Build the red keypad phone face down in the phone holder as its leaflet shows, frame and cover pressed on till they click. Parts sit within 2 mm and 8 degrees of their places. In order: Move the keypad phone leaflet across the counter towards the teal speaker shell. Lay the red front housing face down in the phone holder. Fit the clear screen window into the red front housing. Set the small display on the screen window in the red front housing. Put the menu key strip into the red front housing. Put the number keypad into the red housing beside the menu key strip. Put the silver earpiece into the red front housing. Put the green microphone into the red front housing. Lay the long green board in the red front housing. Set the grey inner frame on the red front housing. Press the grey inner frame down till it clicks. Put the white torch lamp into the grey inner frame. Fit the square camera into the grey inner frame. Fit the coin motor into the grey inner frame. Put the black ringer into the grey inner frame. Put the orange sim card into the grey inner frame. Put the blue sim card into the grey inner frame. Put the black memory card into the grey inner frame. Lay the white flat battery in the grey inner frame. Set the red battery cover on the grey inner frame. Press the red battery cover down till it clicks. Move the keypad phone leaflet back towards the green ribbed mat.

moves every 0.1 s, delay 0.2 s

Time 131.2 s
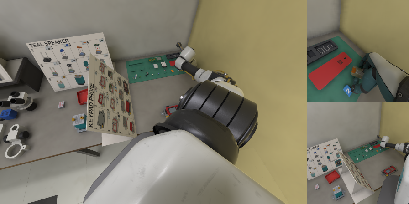C560 R558669422480597514584510553026t516519607i516575608m506543575r490540566l479539560e561598323 E450560

hold
R499500498499500501500
hold
Ri500499500
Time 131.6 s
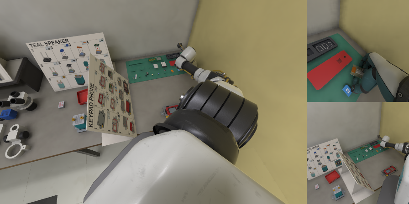C560 R559671421477597511584514553026t516519607i516576607m506543575r490540566l479539560e560598323 E450560

Rt501505500i501495500
hold
Ri500495500
Ri500496501
Rt499497500i500499500
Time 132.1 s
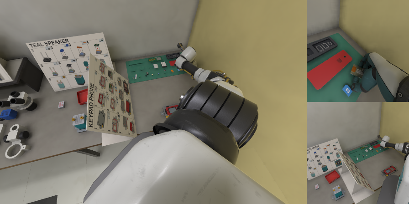C560 R559671421477597511584514553020t517523607i517571607m506543575r490540566l479539560e560598323 E450560

Rt499499499i500498499m500500497r500500497l500500498
hold
Rt500503499i500496499m500500497r500500497l501500497
Rm500500497r500500497
